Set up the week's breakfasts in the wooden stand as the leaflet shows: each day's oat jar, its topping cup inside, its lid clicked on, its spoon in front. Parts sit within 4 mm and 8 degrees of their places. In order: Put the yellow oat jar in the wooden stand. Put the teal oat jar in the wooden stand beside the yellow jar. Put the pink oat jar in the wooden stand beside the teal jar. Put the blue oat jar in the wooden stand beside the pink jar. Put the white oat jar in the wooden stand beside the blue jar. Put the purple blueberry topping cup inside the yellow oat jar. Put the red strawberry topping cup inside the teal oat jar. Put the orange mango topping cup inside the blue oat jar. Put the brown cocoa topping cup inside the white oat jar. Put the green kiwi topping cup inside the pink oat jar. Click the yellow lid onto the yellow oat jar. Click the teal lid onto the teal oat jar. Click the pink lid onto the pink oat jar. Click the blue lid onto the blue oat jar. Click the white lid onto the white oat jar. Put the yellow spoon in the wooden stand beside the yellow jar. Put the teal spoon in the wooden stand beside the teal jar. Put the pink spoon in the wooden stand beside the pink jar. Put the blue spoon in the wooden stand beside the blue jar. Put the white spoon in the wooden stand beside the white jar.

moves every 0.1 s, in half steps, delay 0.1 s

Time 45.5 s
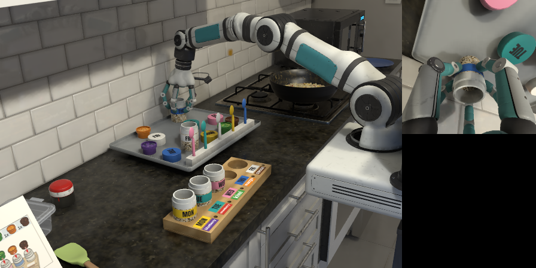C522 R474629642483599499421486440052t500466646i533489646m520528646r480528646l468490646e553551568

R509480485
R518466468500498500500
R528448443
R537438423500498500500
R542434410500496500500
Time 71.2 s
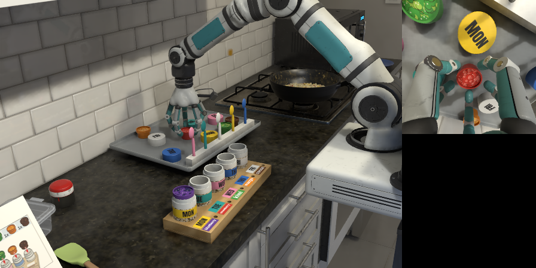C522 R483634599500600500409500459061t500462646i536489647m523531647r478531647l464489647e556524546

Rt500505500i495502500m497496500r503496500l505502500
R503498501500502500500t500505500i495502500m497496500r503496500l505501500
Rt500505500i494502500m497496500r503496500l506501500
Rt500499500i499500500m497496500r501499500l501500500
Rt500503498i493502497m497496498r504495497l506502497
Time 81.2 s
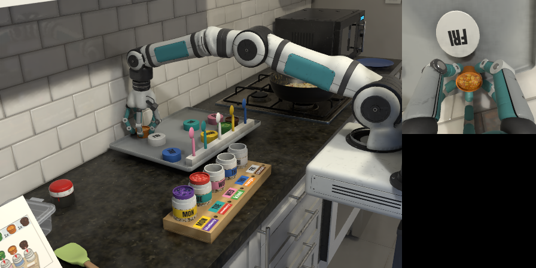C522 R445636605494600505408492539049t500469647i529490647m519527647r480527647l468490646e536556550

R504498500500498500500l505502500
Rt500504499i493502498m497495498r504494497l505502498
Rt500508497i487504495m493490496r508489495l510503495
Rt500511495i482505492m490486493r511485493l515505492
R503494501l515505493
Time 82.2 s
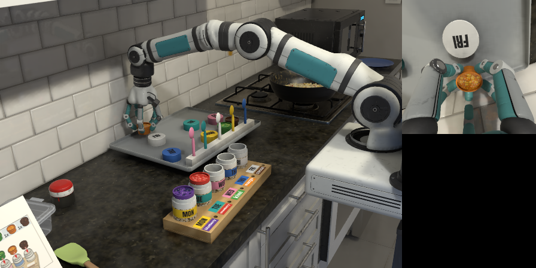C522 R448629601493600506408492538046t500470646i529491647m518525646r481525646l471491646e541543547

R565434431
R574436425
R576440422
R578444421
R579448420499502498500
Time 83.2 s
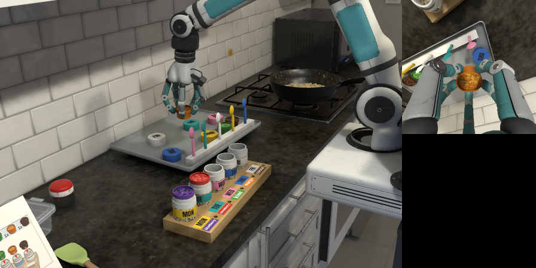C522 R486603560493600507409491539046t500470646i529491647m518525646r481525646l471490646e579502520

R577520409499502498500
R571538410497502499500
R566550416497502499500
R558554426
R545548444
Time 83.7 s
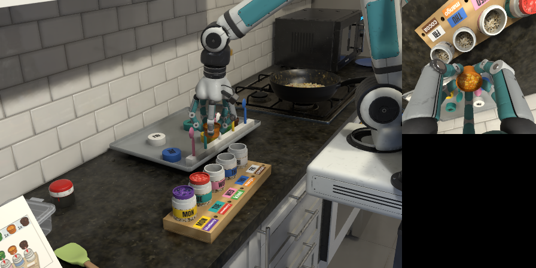C522 R506610535493600507409491541046t500470646i529491647m518525646r481525646l471490646e597497511

R532534464
R517516482
R507504496
hold
hold
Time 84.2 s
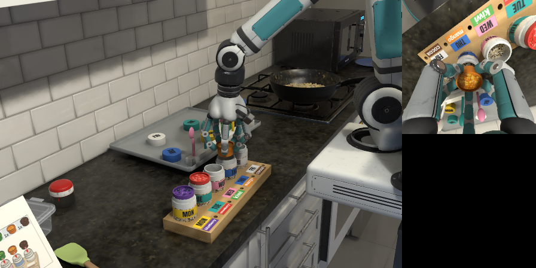C522 R513618526493600506409491541046t500470646i529491647m518525646r481525646l471490646e599497509

R501500502497500499500i483505492r509486494l513504495
R504504502496500498500
R506508501
R504510502
R503510501
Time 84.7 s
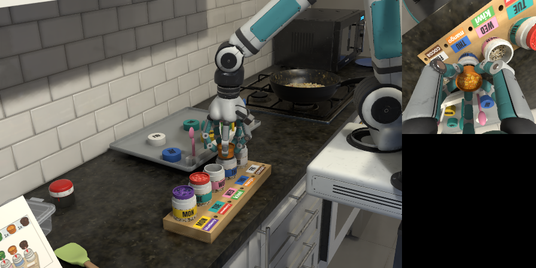C522 R514620526495600504409493542046t500470646i529491646m518525646r481524646l471490646e598497510

R503508501
R503508501
R503510501
R503510501m493488495r511487493
R503508501
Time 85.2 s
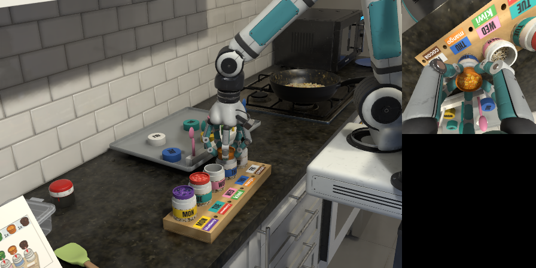C522 R514623526495600504409493542046t500470646i529491646m518525646r481524646l471490646e596497510

R501508502
R501510502
R503508501
hold
hold
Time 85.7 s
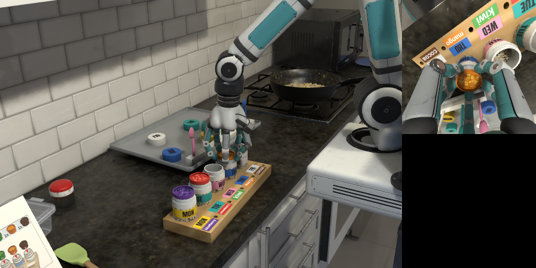C522 R514625526495600504409493542046t500470646i529490646m518525646r481525646l471490646e594497510

Rt500509496i485504494m493490495r508488494l512504495
R501498502t500504499i494502498m497496499r504495498l505501499
Rt500499500i501500500m501500500r500501500l500499500
Rl499500500
Rm500501500r500501500
R502494503t500499500i500500499m500501500r500501500l499500500
R504478510t500498500i502500500m501502500r499502500l498499500
R502464522500498500500t500494500i507498500m504505500r496505500l494498500
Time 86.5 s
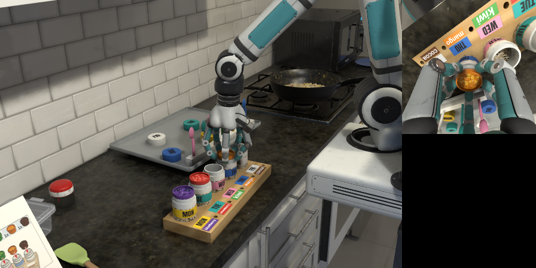C522 R514624526495600504409493542050t500467647i531490646m520527647r480527647l469490647e594497510

R501460551t500491500i511497500m505507500r495507500l491497500
R501460584500498500500t500490500i513496499m506508500r494508500l490497500
R501460608498496501500i511497499m504506500
R503462618500494500500
R504464623503494501500i499500500
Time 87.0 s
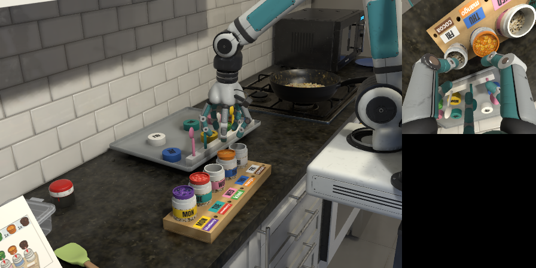C522 R514613547494600503408493539072t500456647i547485646m526535647r474535647l458486647e598497512

R504466623503494501500i496501501
R507470623500494500500
R508474625501494502500i497501500
R508480625503492501500
R508484625503490501500
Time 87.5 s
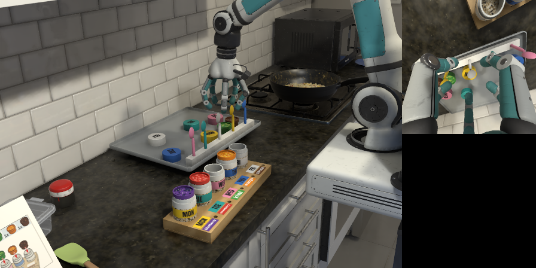C522 R515605581493600503406492533074t500455647i544486647m527536647r473536647l457486647e592499521

R510494626501488502500
R515504625502488503500
R521524617502486503500
R525544604502484503500
R525570577502488503500
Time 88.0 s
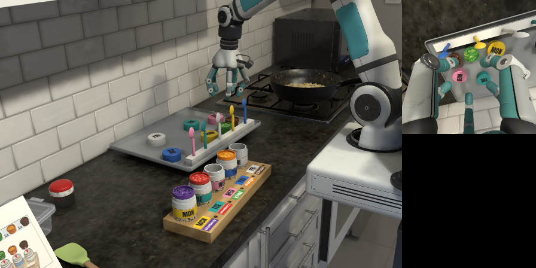C522 R518608614491600501403491521074t500455647i543486646m527536647r473536647l457486647e584505538

R523584547501494502500
R514572519
R506548506
R503522498
R502506496
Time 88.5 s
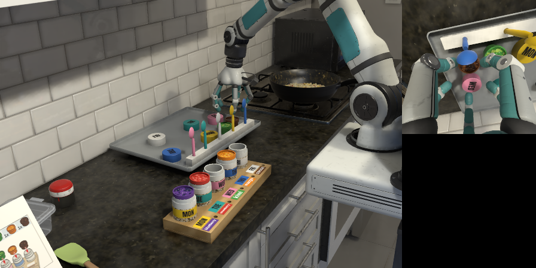C522 R522625624490599501402490517074t500455647i543486646m527536647r473536647l457486647e579512550

hold
hold
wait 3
R501498497
hold
R502498499
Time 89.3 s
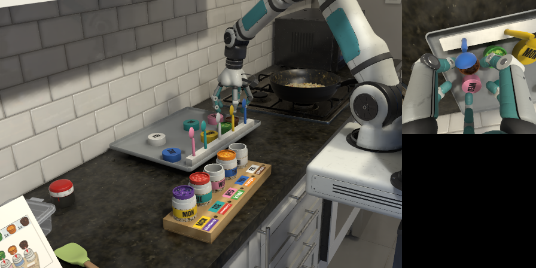C522 R522626623490599501402490517074t500455647i543486646m527536647r473536647l457486647e579512550

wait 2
R502516499
R503534501
R504536502
R501526506
R502512511
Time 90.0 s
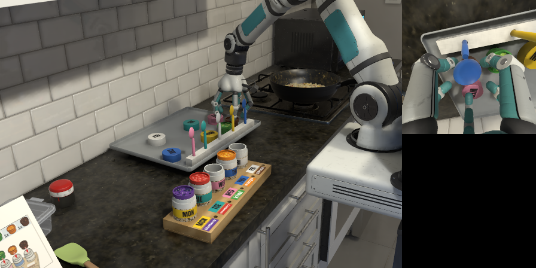C522 R522631624490599501402490517074t500455647i543486646m527536647r473536647l457486647e578514552

R501502516
R502498518
R502498518
R502498518
R501498516
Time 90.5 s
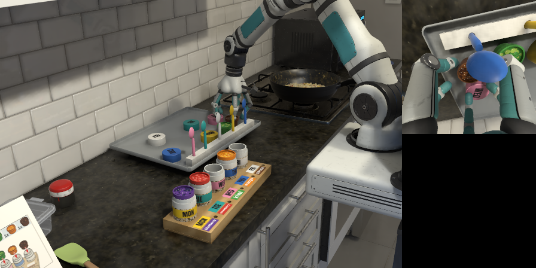C522 R522633628490599501402490517074t500455647i543486646m527536647r473536647l457486647e577517555

R501492509
R502488499
R503476493501506497500
R504468491500512493500
R504472488497520488500
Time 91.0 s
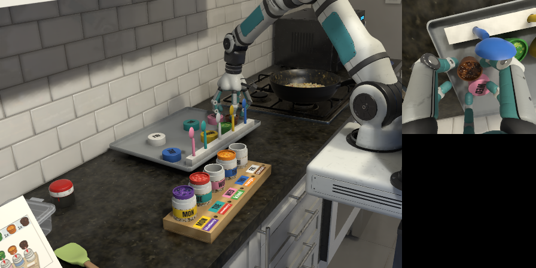C522 R522631630491600502402491519074t500455647i543486646m527536647r473536647l457486647e577517555

R506484487495526484500
R504492491498518489500
R504496495500506496500
hold
hold
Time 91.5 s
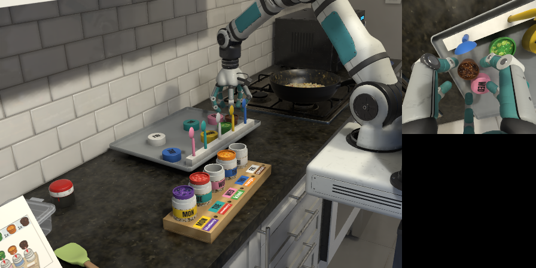C522 R523627628500600500406500533074t500455647i543486646m527536647r473536647l457486647e576516554

R503512501t500502500i499500500m499498500r501498500l502501500
R504524500t500505500i495501500m497496500r503496500l505502500
R503532498l505502500
R503532498t500505500i496501500m497496500r503496500l505502500
R502526499t500505500i496502500m497496500r503496500l505502500
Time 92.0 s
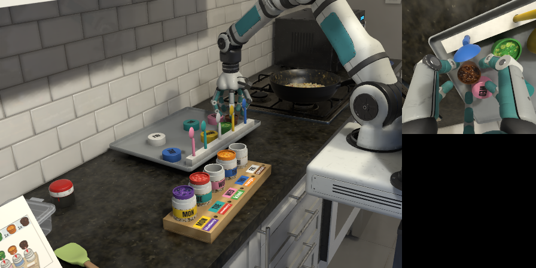C522 R523631628500600500406500533066t500459647i540487646m524533647r475533647l461487647e575518555

R502516499t500505500i496502500m497496500r503496500l506502500
R502506499t500505500i496502500m497496500r503496500l506502500
Rt500505500i496501500m497496500r503496500l506502500
Rt500505500i496501500m497496500r503496500l506502500
Rt500505500i496501500m497496500r503496500l506502500
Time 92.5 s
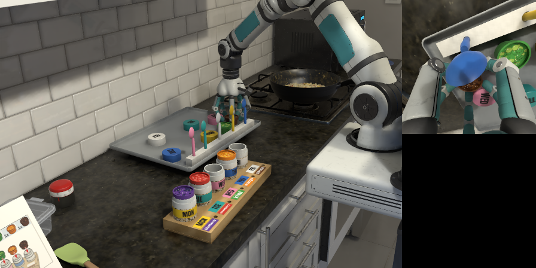C522 R523636628500600500406500533052t500467647i534489646m520528647r480528647l469490647e574519557

R502498499498498501500t500501500i496501500m499500500r504496500l501500500
Rt500499499i495501500r501499499
Rt500504499i497501499m496495498r503496498l506502498
Rt500509497i492503496m493490495r506491495l513504495
R502498499500498500500t500513495i486505493m490486493r510486493l518506492
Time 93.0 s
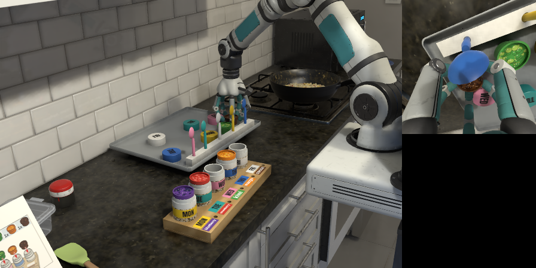C522 R523636627500600500405500533048t500468647i531490647m519527647r481526647l471491647e574519557

Ri485505494m490485493
R502496499m490486493
R502490499i485504494
R501470497
R497446492
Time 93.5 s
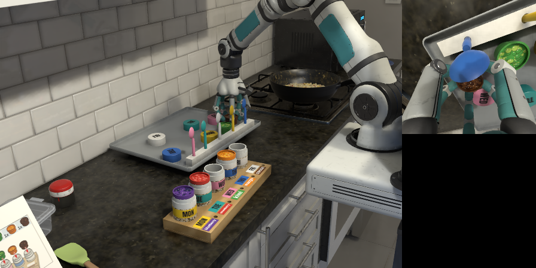C522 R523635627500600499405500532046t500470646i531491646m519526646r482524646l472491647e574519557

R491420478
R486402459
R484398437
R485406420
R491428402500498500500
